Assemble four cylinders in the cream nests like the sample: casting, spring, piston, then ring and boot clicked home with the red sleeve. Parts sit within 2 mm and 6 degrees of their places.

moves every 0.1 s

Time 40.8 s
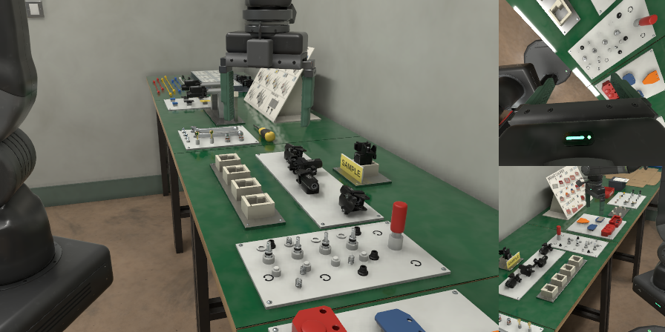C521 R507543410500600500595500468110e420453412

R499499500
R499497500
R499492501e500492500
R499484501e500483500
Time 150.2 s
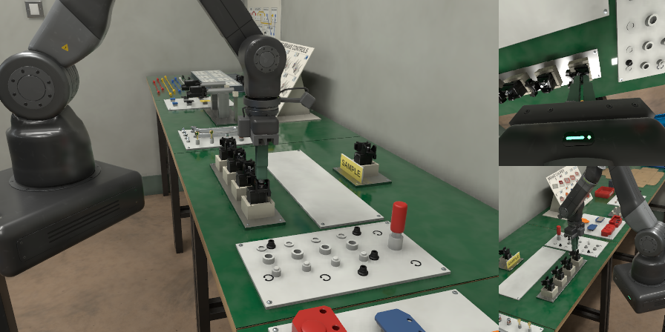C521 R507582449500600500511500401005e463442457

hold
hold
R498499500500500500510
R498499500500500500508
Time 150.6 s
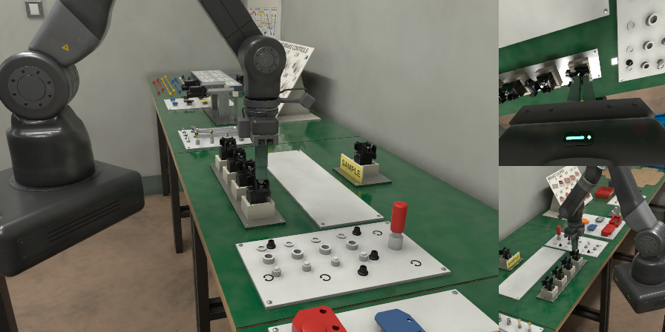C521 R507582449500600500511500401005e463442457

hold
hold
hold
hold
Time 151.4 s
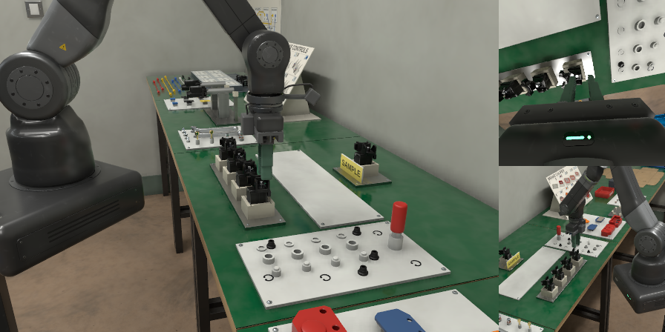C521 R509579443500600500513500401023e462441454

R517505457500497500500
R519512454500497500500
R519515454500496500500
R519517455500496500500
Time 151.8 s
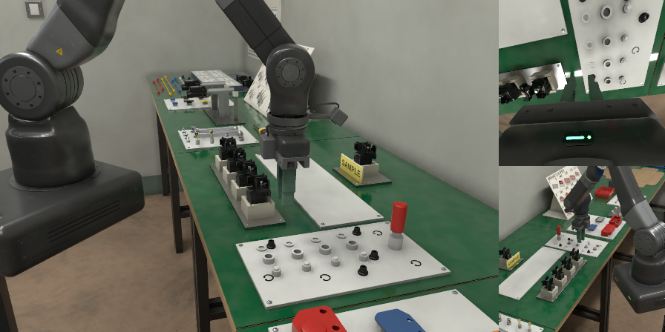C521 R518585422500600501518501402023e471447443

R519517455500496499500
R519517455499496499500
R518516456499497500500
R517515458499497500500
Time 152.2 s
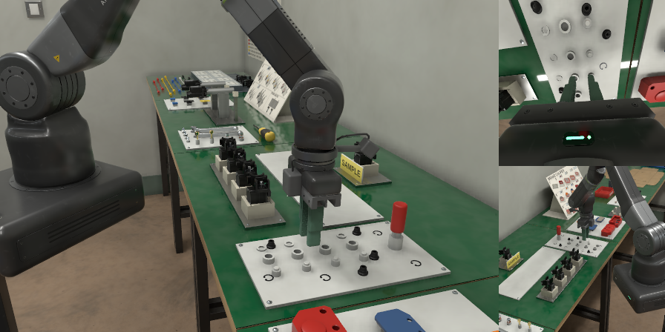C521 R526593402500600500523501403023e480456431

R515513465499497499500
R510509476500498499500
R505504487
R501501495
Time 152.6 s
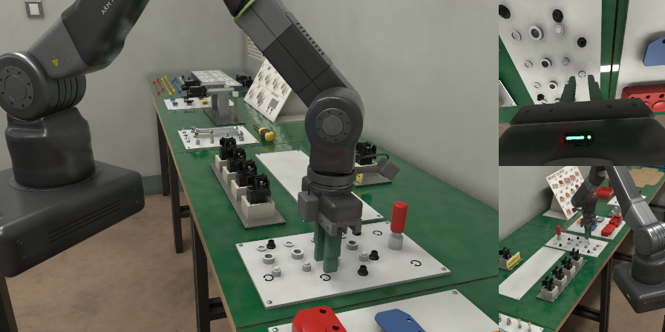C521 R530596393500600501526501403023e484462423

hold
hold
hold
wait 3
R500499502
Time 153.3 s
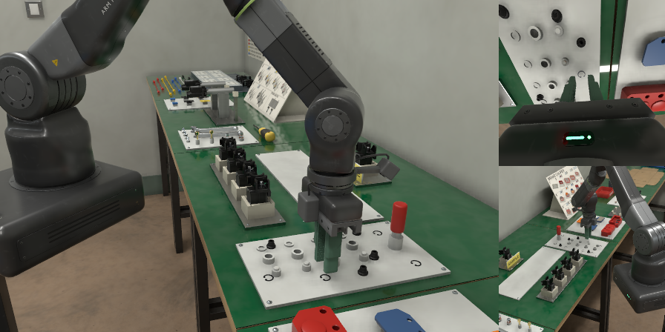C521 R530596393500600500526500403023e484462423

hold
hold
hold
R500507500
R500513500
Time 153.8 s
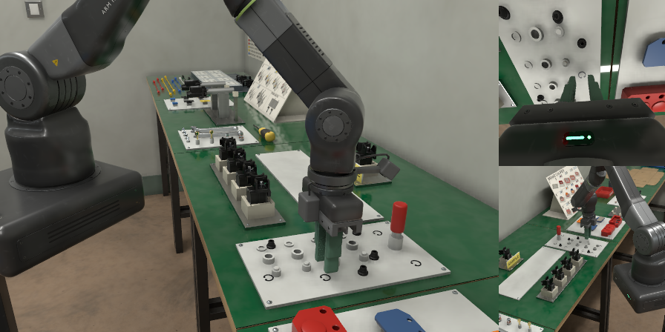C521 R530597393500600500526500403023e485463423

R500514500
R499511501
R499506501
R499502500
